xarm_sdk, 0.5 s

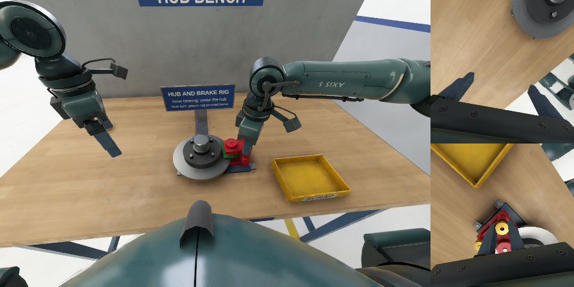R 394 -132 91, 2 0 -100, -85 52 -1, 23. L 391 229 168, 0 0 -100, -87 -50 0, 110. Base. Head -5 46. Camera 110 -7 412, 69 -6 -72, -9 -100 0
right.set_servo_cartesian([393.6, -131.6, 90.6, -179.3, 0.5, -121.6])
right.set_gripper_position(178)
left.set_servo_cartesian([391.4, 229.3, 168.3, 179.9, 0.2, -60.0])
left.set_gripper_position(850)
base.move(0.0, 0.0, 0.0)
head.move(-5.1, 46.0)

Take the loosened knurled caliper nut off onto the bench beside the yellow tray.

right.set_servo_cartesian([393.1, -136.5, 117.9, -179.4, 0.5, -125.8])
right.set_gripper_position(103)
left.set_servo_cartesian([391.4, 229.1, 168.5, 179.9, 0.2, -60.0])
